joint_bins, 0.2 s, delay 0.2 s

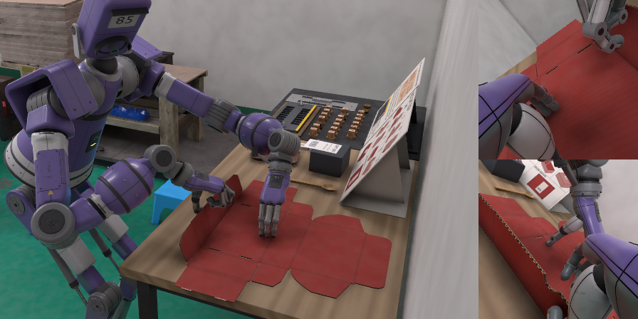R joints 57 40 -39 131 30 -73 30, 477 -79 48, 18 10 -98, 86 47 21, 23, tips 16 20 107, 17 72 107, 6 43 74, -10 40 66. L joints 94 11 -57 56 82 -71 -52, 610 -25 16, 2 -1 -100, -12 99 -2, 88, tips 15 5 125, 21 -98 125, 5 -99 125, -12 -99 122. Torso joints 376. Base. Camera 940 -1153 764, -31 85 -43, 93 36 4

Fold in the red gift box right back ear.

146 126 134 132 146 111 127 59 128 128 128 128 128 128 128 128 128 128 128 128 128 128 128 128 128 128 128 195 128 128 128 128 128 128 128 128 128 128 128 128 128 128 128 128
